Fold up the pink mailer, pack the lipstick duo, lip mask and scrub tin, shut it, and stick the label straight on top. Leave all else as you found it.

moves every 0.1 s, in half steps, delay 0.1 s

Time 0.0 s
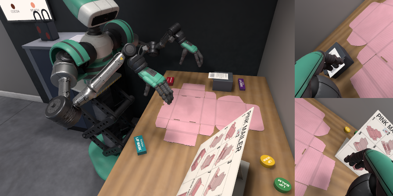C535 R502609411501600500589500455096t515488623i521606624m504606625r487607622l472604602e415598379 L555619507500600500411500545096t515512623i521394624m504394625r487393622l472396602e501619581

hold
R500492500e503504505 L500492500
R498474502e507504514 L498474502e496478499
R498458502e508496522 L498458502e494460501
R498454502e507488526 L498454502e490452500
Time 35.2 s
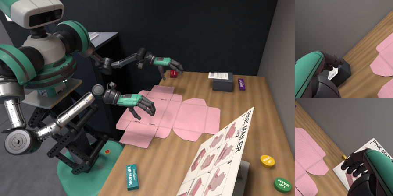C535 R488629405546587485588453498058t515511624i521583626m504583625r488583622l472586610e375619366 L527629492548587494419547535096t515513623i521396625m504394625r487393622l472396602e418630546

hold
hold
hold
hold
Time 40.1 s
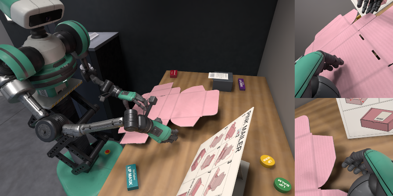C535 R510641398524555580575543449073t515503624i521590626m504591625r488591622l473592608e396618382 L473660454544588484417547531096t515512623i521396625m504394625r487393622l472396602e384639540

L502500500498500498500
Lt500499500
hold
hold
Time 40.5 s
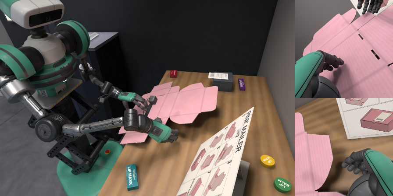C535 R510641398524555580575542449073t515503624i521590626m504591625r488591622l473592608e396618382 L473661454545587483418548531096t515513622i521396625m504394625r487393622l472396602e382638540

Lt500498500
R502502502 Lt500498500
R503510515503502496500 Lt500497500
R506516530507504495500 Lt500496501
R508514540509504494500
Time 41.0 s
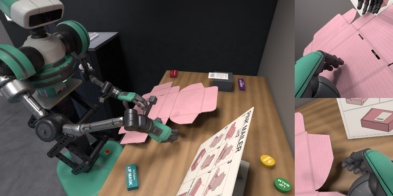C535 R510642399525554580575542449073t515503624i521590626m504591625r488591622l473592608e396618382 L473661454545587483418548531096t515511622i521396625m504394625r487393622l472396602e382638540

R511508543510506492500e497512516
R513504544510506492500e496508507
R515502544512506492500e499506504
R515502544512506492500e500506510
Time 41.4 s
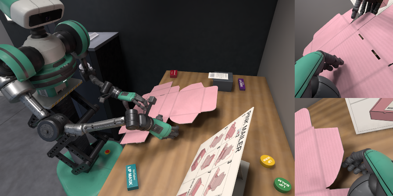C535 R513644407530548583575542449073t515503624i521590626m504591625r488591622l473592608e395621386 L473661454545587483418548531096t515509623i521396625m504394625r487393622l472396602e382638540

R514502540509506494500e500504510 L502498500502500502500
R507500526e501502506 L505492503506502518500
Ri500501500e500502500 L509484506514506532500
L511478504518508539500t500502500
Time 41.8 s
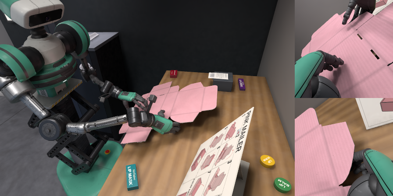C535 R516644415535541584575542449073t515503624i521590626m504591625r488591622l473592608e395622387 L473661454544588484417547531096t515508623i521396625m504394625r487393622l472396602e385639540

L509478504518508541500t500504500
L509480504518508541500
L509482506518508541500
Ri500500499 L507490506513508533500
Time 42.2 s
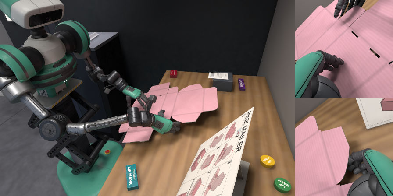C535 R516644415535541584575542449073t515503624i521591626m504591625r488591622l473592608e395622387 L474657455514599495410515540096t515512623i521396625m504394625r487393622l472396602e399639535

L505500503509506524500
L502518502505502513500
L500532502m500501501
Ri500499500 L497544504
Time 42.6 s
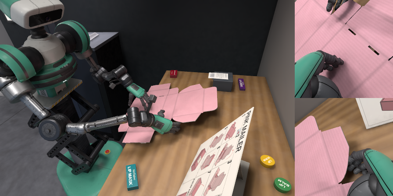C535 R515644415535541584575542449073t515503624i521591625m504591625r488591622l473592608e395622387 L474655456497600501411497545096t515512623i521396625m504393624r487393622l472396602e407639530

L497548504503500505500m501502503
Ri501498501 L497544504m501503503
Ri502497501
R506500499i502496501 Lm501504504
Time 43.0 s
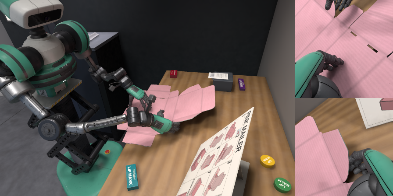C535 R515644415535541584575542449074t515503624i520593624m504591625r488591622l473592608e395622387 L475658456500600500410500545096t515512623i521396625m504392623r487393622l472396602e405639532

Li500498499
R508502502500498498500t500503500i502498501m500497500r500497500l500497501 Lm501504504
R518506510500494498500t500505500i501499500m500495500r500496500l500495501e518484500 Lm501504504
R529510516500488500500i501499500m500495500r500496500e531470498 Lm501505504
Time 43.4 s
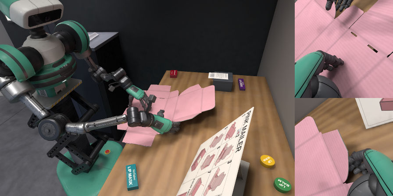C535 R515644415535541584575542449073t515503624i520592625m504590625r488590622l473592608e395622387 L475658456502600499410502544096t515512623i521397625m504392624r487393622l472396602e405639532

R525502518498488500500t500504500i501499500m500495500r500496500l500496500e529472498 Li500497499
R508488512496488497500t500501500i501497501m501500500r500496500l500498500
R481464510490484490500t500510500i501491501m500499500 Lm502506504
R460450508484480480500t501523498i501483501m500495499r500499500 Lm502507504
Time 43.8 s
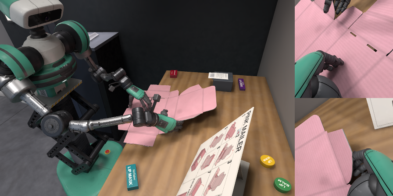C535 R519644417530541586578541454067t515508624i520595625m504585625r488586622l473586609e400617386 L475658456502600499410502544096t515512623i521396625m503391625r487393622l472396602e405639532

R443450510479476475500t502534493i501477500m500491499 L495536503
R432458514479476473500t502525494 Lm503508504
R425470519479474471500t499480502i501498500m500503501 Lm503509503
R420484520481476472500t498471505
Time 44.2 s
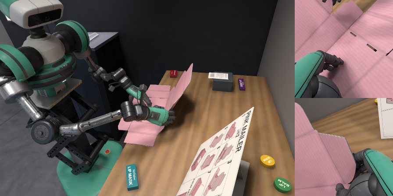C535 R507633419524548584590522461024t517540620i520579626m504578624r488584622l473586609e390621379 L475658456502600499410503544096t515512623i521395625m503391625r487393622l472396602e404639532

R418496520481480472500i501504499 Lm503510503
R418508520479482471500i501500499
R420520520479486471500 Lm502510503
R425530519479490471500 Lm502511503
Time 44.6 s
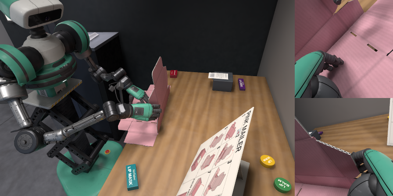C535 R490632423524556579596497473058t515511625i521585625m504585626r488584622l473586609e374626374 L475658456502600499410503544096t515512623i521395625m504391625r487393622l472396602e405639532

R429540518481492474500i500498501m500497500
R437544515483492476500m500497499r500499500 Lm502512504
R463532511491494486500
R489514504m501497499r500498500 Lt499500500m502513504
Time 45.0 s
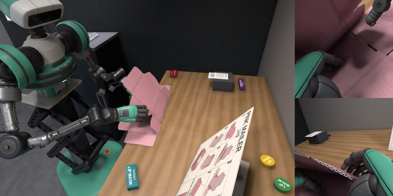C535 R475639426532561572595474480058t515511625i522583626m504584626r488585622l473586609e357628371 L475658456502600499410502544096t515512623i521395625m504391625r487393622l472396602e405639532

hold
Ri499500500m500496500r500497499 Lm502514504
R513498499503500505500t500503500m500499500r500500499l500497500 Lt500497501i500504501m501511502r500503500l500502501
R549480490510502519500t500505500m499500500r500501500l500495500 Lt500492502i500509501m500512501r500509500l500506503
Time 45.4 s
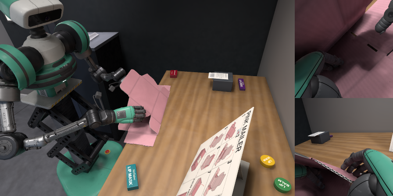C535 R474640426533561572594471482058t515511625i522583626m504584625r488584622l473586609e355628371 L475658456502600499410502544096t515512623i521395625m504392625r487393622l472396602e405639532

R588462480520504531500m500501500 Lt500489501i500511500m500515501r500511499l500508504
R612460474527508538500t500504500i500497500m500498500r500499500l500498500 Lt500488501r500510499
R614472475526512540500t500505499i500496499m500497500r500499500 Lt500488500i500514501m501516502r500511500l500505502
R613490477526518540500t500506499i500495499m500496500r500499500l500498500 Lt500488500i500517501m501517502r500513500l501508503
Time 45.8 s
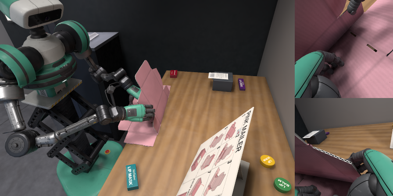C535 R487634424524557579597491477053t515515625i521583626m504584625r488585621l473581609e371626373 L476658456502600499410502544092t515504624i521400624m503393623r487405621l472403606e405639532

R609506476524524540500t501507499i500494500m500495500r500499500l500497500 L491528506t500487500r500512500l501512502
R595524467519526537500t501507499i500494500m500495500l500501500 L491508506t500486500i500517501m501517502r500505500
R571530452508522532500t500495500i500500501m500498500r500495500l500502500 L494488507508504512500t500493500i501517501m501516502r500504500l500506500
R528520426491510525500t499493501r500495500 L506480509506516509500t500495500i500514501m501515502l499504500
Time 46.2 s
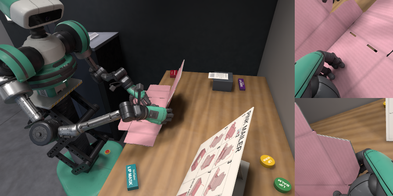C535 R509634419520548585591522466039t516523623i521576625m504578625r488583621l473579609e392620380 L475658456500600500411500545070t515490624i521408625m503400624r487419621l473416609e406639531

R486500411477498514500t499493501 L522478513503530505500i500505500m500513500
R446488425467492499500e457488440 L531486519503544505500t500501500i500501500m500504500l500501500
R419484458464488486500 L536494522504552503500t501486498i500508499m500502499
R399482487462486476500 L540498523502554502500t500499500i500501500m500503500
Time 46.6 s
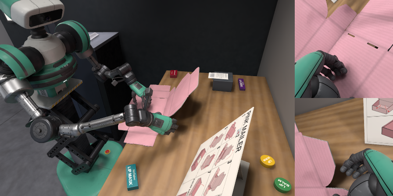C535 R510636405516558580588529461046t515517624i521578626m504578625r488579621l473581609e394614374 L477654458496600503418495557051t515485624i521421625m504417625r487421621l472420609e412636533

R389478503463484470500 L540500525500554502500m500505500
R387480513463482470500 L540498525500554500500
R389486524462480467500 L540500525500556500500m500503500
R395498541460480467500 L540500523500556500500
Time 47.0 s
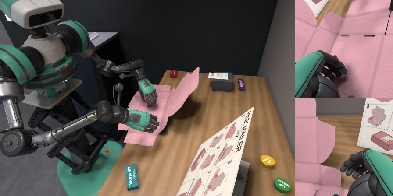C535 R487632402523576561594499466047t515516624i521578626m504578625r488579621l473581609e372617362 L486654463497600507451493587047t515484624i521423625m504421625r487421621l473419609e422631539

R402510559460480465500 L540500523500554502500
R406518568460480465500 L540500525502554500500
R409520573460480465500 L538502522502552500500
R422526580464482468500 L529508518502544500500
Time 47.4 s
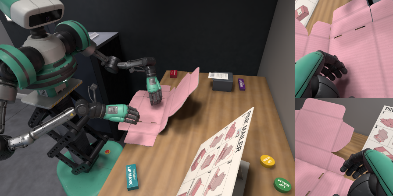C535 R467634411536584541593468483047t515516624i521578626m504578625r488579621l473581609e351617359 L495653468499600508488492599047t515484624i521422625m504423625r487421621l473419609e432624539

R441536586469484473500 L520516512500530500500
R461546596474486478500 L509526506500516500500
R475550601477490481500 L504530503
R480552604479490481500 L500532502
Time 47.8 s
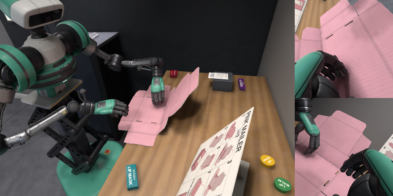C535 R455641427549583526586449503047t515516624i521578626m504578625r488579621l473581609e339625368 L499656471501600508511492599047t515484624i521422625m504423625r487421621l473419609e437621536

R483554601481490484500 L497540505m500499501
R486554595482492486500e480536586 L488542510m500498501
R493554584486494489500 L479540514i500496502
R503554564491496492500 L470540516m500496501
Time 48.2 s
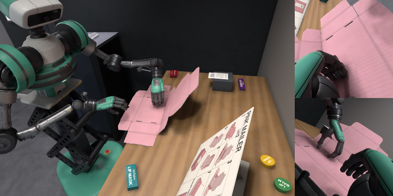C535 R450651448557580517579440516047t515516624i521578626m504578625r488579621l473581609e334634387 L499657470502600505512495599044t515484624i520425624m504425624r487421621l473419609e436621536

R507548544 L468540516i502495503m500496502
R505530524 L481540510
L499540504
Li504496502m501497501
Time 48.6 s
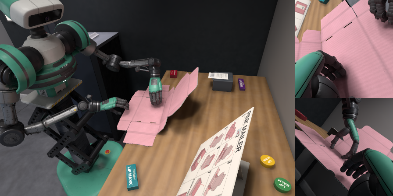C535 R451660458560578515576438520047t515516624i521578626m504578625r488579621l473581609e332638399 L497657471503600503511496599047t515484624i517423625m504422625r487421621l473419609e434622539

L499542504i504495502
Li504494501
Li504493501
Li504492501m499497501
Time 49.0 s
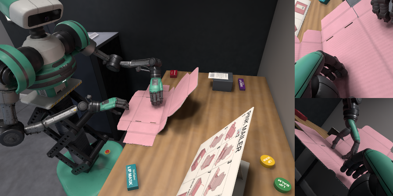C535 R451660458560578515576438520047t515516624i521578626m504578625r488579621l473581609e332638399 L497657471502600503511496599046t515484624i520425625m505422625r487421621l473419609e435622538

hold
R506502499 Li504492502
R509502498
R508502500 Li504491502m498498501
hold
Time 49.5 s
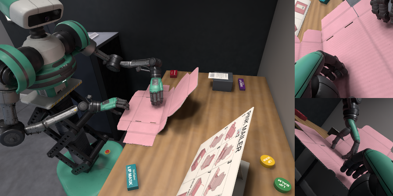C535 R451660458560578515576438520047t515516624i521578626m504578625r488579621l473581609e333638399 L498657471502600503511496599046t515484624i521425625m505422625r487421621l473419609e435622538

Li504490501
Lm499498501
R515500495 Li503489501
R535496487
R548490484500498502500 Li503489502
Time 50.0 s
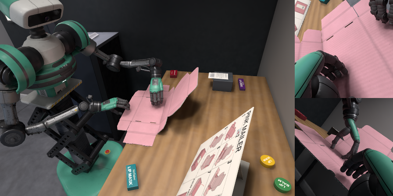C535 R452660457560579515576438520047t515516624i521578626m504578625r488579621l473581609e334638399 L498657471502600504511496599046t515484624i521424625m504421625r487421621l473419609e435622538

R544480487 Li503489502
R533466491499504506500 Li503488502m500499502
R526450491497512516500 L492542507
R533442491495516523500 L492542507i503487501m500499501
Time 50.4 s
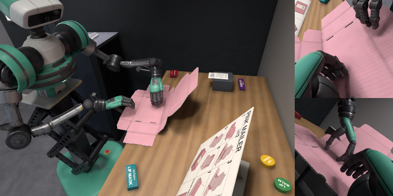C535 R460655455558580514578441519051t516512624i521578626m504578625r488579621l473581609e343639395 L498656471502600503511496599046t515484624i521424626m503421626r487421621l473419609e435622538

R544444487494518529500t498506500e584506518 Lm500500501
R552452484493520531500t497508500e595504532 Li503487500
R559462482495522534500t497509499e609494527
R566476479497520534500t497509499e621480509 Lm500501500
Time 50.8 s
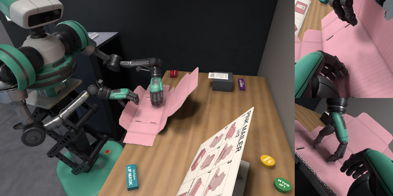C535 R467646452541591504590458509052t517511625i521578626m504578625r488579621l473581609e358640399 L498656471502600503511496599047t515484624i521424626m504421626r487421621l473419609e435622538

R570488478497516536500t496510499e626464494 Li502486500
R572502478498512538500t496510499e619454486 Lm501502501
R572516478498506536500t496510499e608444484 Li502486501
R568528479500502531500t496510499e584448487
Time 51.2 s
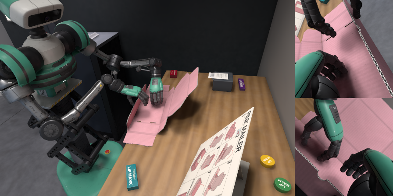C535 R479645449517599500599483500049t516514624i521578626m504578625r488579621l473581609e382634399 L498657471502600504511496599047t515484624i521423625m504421625r487421621l473419609e435622538

R561536482500502520500e555464499
R546536485499500512500t496509499 Li502486501m501503501
R526524491
Rt497512499 Lm501504501
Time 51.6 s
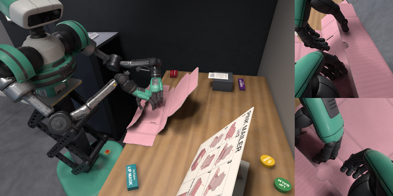C535 R488649447503600500600497500052t515511624i521578626m504578625r488579621l473581609e395626398 L498657471503600504511496599048t515484624i521423625m504421625r487421621l473419609e435622538

Rt497514499 Li502486501
R495506495499500494500t497515499
R465486503500500482500t497516499 Lm501504501
R436474511500498469500t497515498 Li502485501
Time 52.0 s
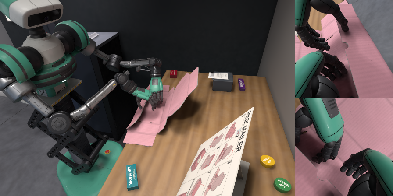C535 R486649447505600500600495500047t515516624i521578626m504578625r488579621l473581609e395626398 L498657471503600503511496599047t515484624i521423625m504421625r487421621l473419609e435622538

R421478518503492458500e403544465
R420494510502486462500t500504499e395536457 Li502484501
R427512487501482478500t501500500e406514441
R442524455498480498500t501496501
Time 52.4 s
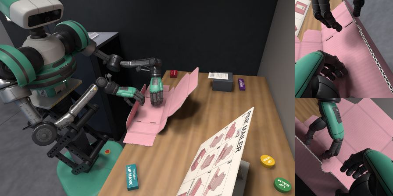C535 R471645449531595502595469506036t513527623i521578626m504578625r488579621l473581609e377634391 L498656471502600503511496599047t515484624i521424625m504422626r487421621l473419609e435622538

R452534427499480514500t502492501 Li502483500
R466534411498484518500t502491501 Lm500504500
R482532408499492512500 Li501483500
R503524419501496506500
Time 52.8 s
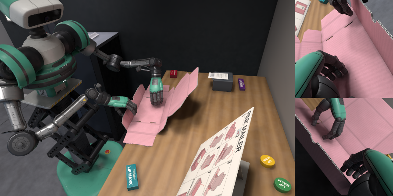C535 R461650434524597504595476518045t515518624i521578626m504578625r488579621l473581609e365630375 L498656471502600504511496599046t515484624i521424625m504422625r487421621l473419609e435622538

R528516436t500498500 Li501482500
R547506459500490502500
R560506478500474502500 Li502482500
R564504495499460504500
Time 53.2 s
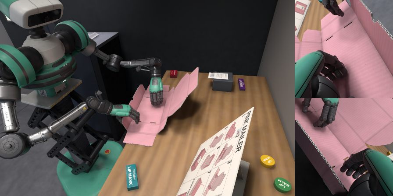C535 R465653423522597505595477521047t515516624i521578626m504578625r488579621l473581609e362624367 L498657471502600504511496599046t515484624i521423625m504422625r487421621l473419609e435622538

R565504512497452505500 Lm501504500
R561502529496450507500t500502500
R554502544496450509500 Li502481500
R541502556494454509500t500503500
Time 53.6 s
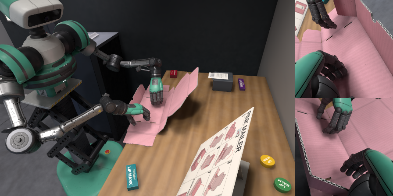C535 R477654425516598509585481550049t515514624i521578626m504578625r488579621l473581609e377618366 L498657471502600504511496599046t515484624i521423625m504424625r487421621l473419609e435622538

R530504561494464509500 Li503482501m500501500
R517506565494474509500
R505506564494484507500t499503500 Li503482501
R491504561495492505500 Lm500499500
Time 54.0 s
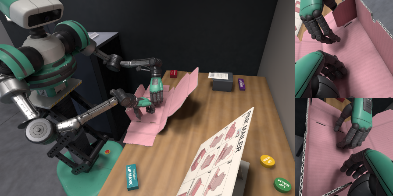C535 R482654439507600507568490573048t515515624i521578626m504578625r488579621l473581609e392615373 L498657471502600504511496599046t515484624i521422625m505425625r487421621l473419609e435622538

R478502557 Lm499498500
R476502546t501502500
R487504524
Rt502501500 Lm500499500
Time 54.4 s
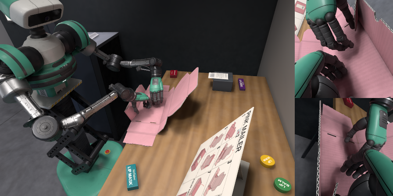C535 R478654449505600505566492574046t513517624i521578626m504578625r488579621l473581609e394616377 L498656471502600504511496599047t515484624i521422625m504423625r487421621l473419609e435622538

Li502484500
Rt502500500
hold
Rt502499500
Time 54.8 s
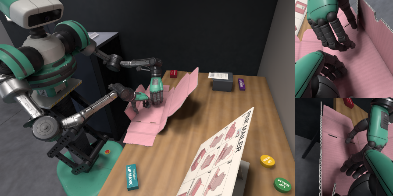C535 R478654450505600506567492574045t515518624i521578626m504578625r488579621l473581609e394616378 L498657471502600504511496599047t515484624i521422625m504422625r487421621l473419609e435622538

R502504498
hold
Rt501498500
Rt501498500
